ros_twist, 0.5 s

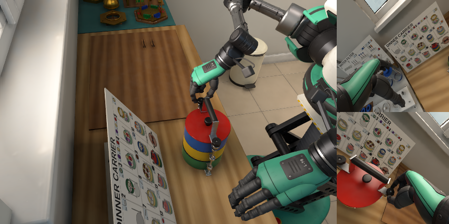R 507 -59 186, 0 2 -100, 100 -1 0, 11, tips 14 29 124, 16 65 125, 6 44 71, -10 40 63, -22 41 57. L 505 333 315, 0 0 -100, -100 0 0, 96, tips 15 12 123, 21 -106 124, 4 -106 125, -13 -107 122, -28 -104 102. Base. Camera 738 527 802, -14 -66 -74, -98 18 2

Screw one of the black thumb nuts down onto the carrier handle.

right_twist: {linear: {x: 0.000, y: 0.000, z: -0.001}, angular: {x: 0.00, y: 0.00, z: 0.00}}
right_gripper: {position: 0.017}
right_thumb: {thumb_x: -0.027, thumb_y: -0.028, thumb_z: 0.006}
right_index: {index_x: 0.015, index_y: 0.026, index_z: 0.006}
right_middle: {middle_x: 0.000, middle_y: 0.000, middle_z: 0.000}
right_ring: {ring_x: 0.000, ring_y: 0.000, ring_z: 0.000}
right_little: {little_x: 0.000, little_y: 0.000, little_z: 0.000}
left_twist: {linear: {x: 0.000, y: 0.000, z: 0.000}, angular: {x: 0.00, y: 0.00, z: 0.00}}
left_gripper: {position: 0.096}
left_thumb: {thumb_x: 0.000, thumb_y: 0.000, thumb_z: 0.000}
left_index: {index_x: 0.000, index_y: 0.000, index_z: 0.000}
left_middle: {middle_x: 0.000, middle_y: 0.000, middle_z: 0.000}
left_ring: {ring_x: 0.000, ring_y: 0.000, ring_z: 0.000}
left_little: {little_x: 0.000, little_y: 0.000, little_z: 0.000}
cmd_vel: {linear: {x: 0.000, y: 0.000}, angular: {z: 0.000}}
